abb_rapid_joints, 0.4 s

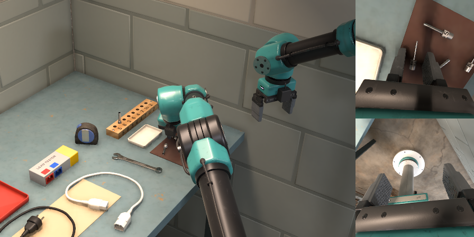R joints -14 27 102 -23 58 27, 601 -215 229, 0 0 -100, 0 -100 0, 94. L joints -19 77 41 -10 47 156, 868 -53 22, 28 -29 -91, -72 -69 -1, 33. Camera -441 638 1047, 74 -39 -55, -44 -90 4
T_ROB_R: MoveAbsJ [-13.6,27.4,101.7,-23.1,58.0,27.2], vmax, fine, tool0;
T_ROB_R: g_MoveTo 94.0;
T_ROB_L: MoveAbsJ [-18.8,77.3,41.3,-10.3,47.0,155.7], vmax, fine, tool0;
T_ROB_L: g_MoveTo 32.6;

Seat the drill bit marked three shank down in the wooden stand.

T_ROB_L: MoveAbsJ [-18.7,77.5,40.7,-10.1,47.4,155.3], vmax, fine, tool0;
T_ROB_L: g_MoveTo 0.0;
